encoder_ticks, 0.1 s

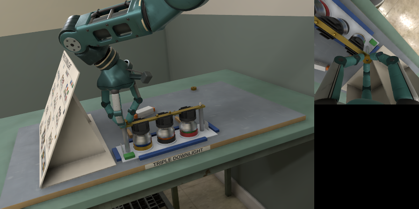R joints -61 44 38 -30 -108 -50, 351 384 935, 1 0 -100, -33 95 0, 17, tips 0 -15 151, 16 9 152, -15 9 152. Torso joints 827. Base. Camera -315 391 1219, 92 -14 -36, -19 -97 -11
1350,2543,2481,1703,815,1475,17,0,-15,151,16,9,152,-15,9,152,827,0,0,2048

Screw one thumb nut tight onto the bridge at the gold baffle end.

1358,2562,2447,1735,808,1527,2,0,6,140,-10,-6,134,11,-7,133,827,0,0,2048
